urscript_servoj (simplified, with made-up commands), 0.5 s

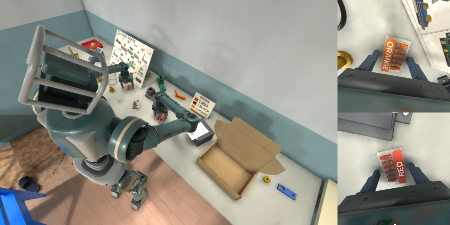R joints 70 33 -92 93 73 -79 55, 456 -127 16, 0 1 -100, 13 -99 -1, 77. L joints 71 27 -81 46 77 -78 46, 602 277 15, 0 1 -100, 45 -89 -1, 77. Torso joints 484. Base. Camera -164 -468 931, 58 26 -78, 45 -89 4
right: servoj([1.2283, 0.5712, -1.5992, 1.6310, 1.2731, -1.3755, 0.9615])
right: rq_move(76)
left: servoj([1.2354, 0.4751, -1.4180, 0.8114, 1.3508, -1.3700, 0.7995])
left: rq_move(77)
set_torso([0.484])
set_base([0.000, 0.000, 0.0000])

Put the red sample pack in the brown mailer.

right: servoj([1.2277, 0.5713, -1.5990, 1.6310, 1.2721, -1.3749, 0.9613])
right: rq_move(91)
left: servoj([1.2354, 0.4728, -1.4175, 0.8062, 1.3509, -1.3700, 0.7970])
left: rq_move(98)
